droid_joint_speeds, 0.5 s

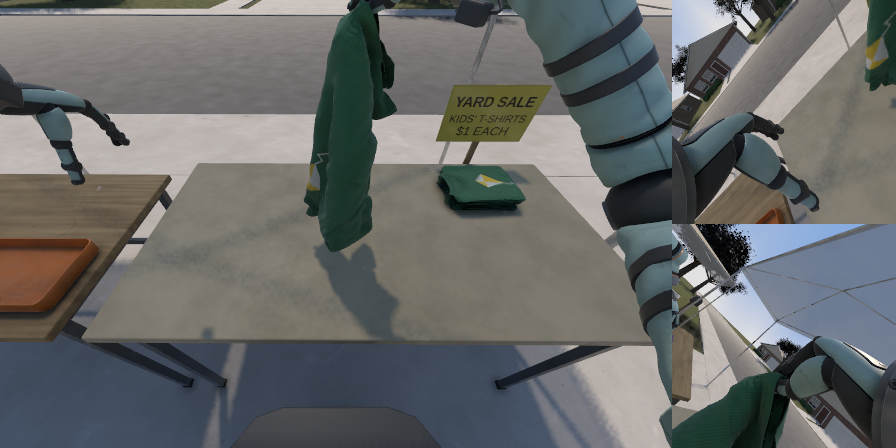R joints 83 47 -27 91 100 -53 15, 568 -29 541, 40 64 -66, 35 55 76, 0, tips 12 30 105, 18 41 105, 3 41 105. L joints 5 130 13 112 127 -60 51, 449 345 386, 0 0 -100, -100 0 0, 81, tips 13 10 103, 18 -89 104, 3 -90 105. Torso joints 261. Base. Head 0 41. Camera 133 1 587, 67 0 -74, 0 -100 0

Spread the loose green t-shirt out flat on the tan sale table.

[0.00, 0.00, 0.00, 0.00, 0.00, 0.00, 0.00, 1.00, 0.000, 0.000, 0.000, 0.000, 0.000, 0.000, 0.000, 0.000, 0.000, 0.00, 0.00, 0.00, 0.00, 0.00, 0.00, 0.00, 0.00, 0.000, 0.000, 0.000, 0.000, 0.000, 0.000, 0.000, 0.000, 0.000, 0.000, 0.000, 0.000, 0.000, 0.00, 0.00]
